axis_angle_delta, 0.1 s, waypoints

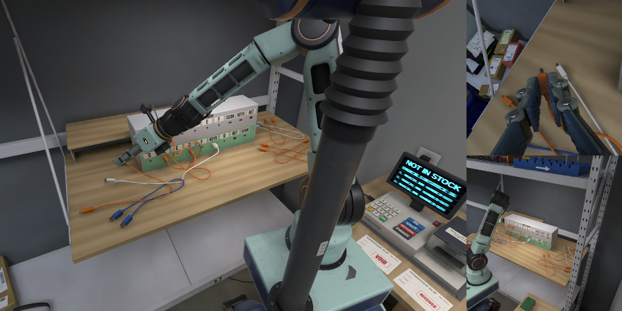R 432 441 124, 35 68 -64, 80 -58 -18, 12. Camera -280 349 583, 78 -29 -56, -33 -94 4

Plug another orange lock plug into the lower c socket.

position: 0.9 -4.4 -0.8; rotation: -0.04 0.18 -0.98 21.1; gripper: 0.0
